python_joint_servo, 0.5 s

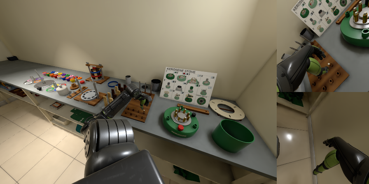R joints -24 13 -1 74 1 -19 0, 223 -325 511, -10 -20 -97, 99 7 -12, 96, tips 15 -12 123, 21 106 124, 4 106 125, -13 107 122, -28 104 102. L joints -26 42 51 125 45 -87 19, 299 528 953, 1 0 -100, -87 -49 -1, 34, tips 15 -23 125, 24 -71 125, 6 -71 126, -10 -40 66, -21 -39 59. Torso joints 451. Base. Head 66 35. Camera 54 82 1437, 33 75 -57, 92 -40 0
right.servo_j([-0.427, 0.224, -0.011, 1.295, 0.009, -0.332, 0.002])
right.gripper.move(0.096)
right.move_thumb(0.015, -0.012, 0.123)
right.move_index(0.021, 0.106, 0.124)
right.move_middle(0.004, 0.106, 0.125)
right.move_ring(-0.013, 0.107, 0.122)
right.move_little(-0.028, 0.104, 0.102)
left.servo_j([-0.461, 0.727, 0.892, 2.177, 0.779, -1.520, 0.335])
left.gripper.move(0.034)
left.move_thumb(0.015, -0.023, 0.125)
left.move_index(0.024, -0.071, 0.125)
left.move_middle(0.006, -0.071, 0.126)
left.move_ring(-0.010, -0.040, 0.066)
left.move_little(-0.021, -0.039, 0.059)
torso.move(0.451)
base.move(0.000, 0.000, 0.000)
head.move(1.157, 0.610)

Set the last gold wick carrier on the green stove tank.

left.servo_j([-0.473, 0.688, 0.861, 2.157, 0.743, -1.463, 0.315])
left.gripper.move(0.033)
left.move_thumb(0.015, -0.022, 0.125)
left.move_index(0.024, -0.072, 0.125)
